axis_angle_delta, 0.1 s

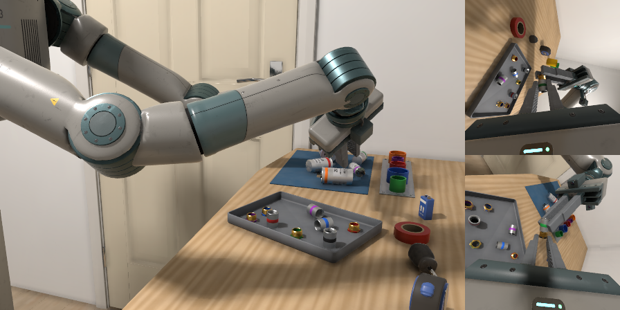R 809 12 144, 10 76 -64, 67 43 61, 21. L 783 42 162, 6 -93 -35, 35 -31 88, 22. Camera 750 -861 376, -18 95 -27, 98 19 0

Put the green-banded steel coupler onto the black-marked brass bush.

right position: 0.0 0.0 0.0; gripper: 0.0
left position: 0.2 -0.2 -0.1; gripper: 0.0
